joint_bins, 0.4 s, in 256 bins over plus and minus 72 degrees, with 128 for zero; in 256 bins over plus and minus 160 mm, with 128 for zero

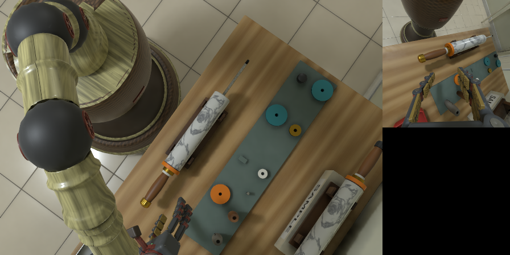R joints 37 22 29 84 21 72 -30, 485 -221 138, -13 52 -84, 35 82 46, 65. Torso joints 239. Base. Camera 467 -99 1352, -6 7 -100, 83 56 -1

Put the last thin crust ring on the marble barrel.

120 115 134 138 129 106 110 125 128 128 128 128
